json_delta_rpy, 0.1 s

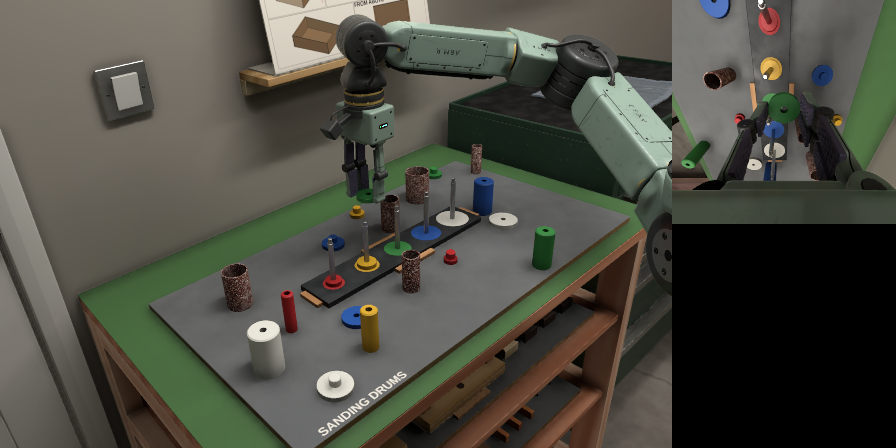R 710 131 153, 1 0 -100, 100 0 1, 39. Base. Camera 43 733 579, 69 -54 -48, -65 -76 -7

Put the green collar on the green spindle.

{"arm": {"position": {"x": -6.4, "y": -10.6, "z": -4.8}, "grip": 0.29}}
